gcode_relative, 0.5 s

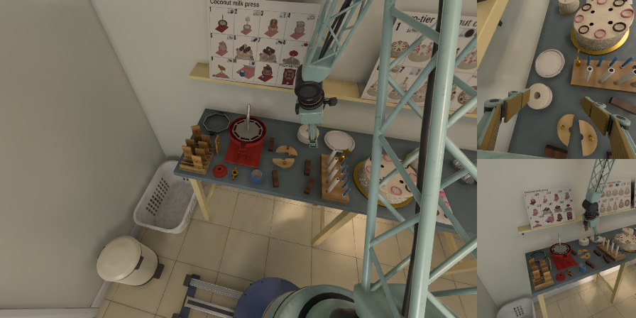R 772 28 168, 30 -32 -90, -95 -5 -30, 137. Base. Camera 51 226 844, 58 13 -81, 22 -97 0

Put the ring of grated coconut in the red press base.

G91 G1 X67.5 Y32.9 Z-66.7 A-20.6 B13.0 C30.8 S136.8
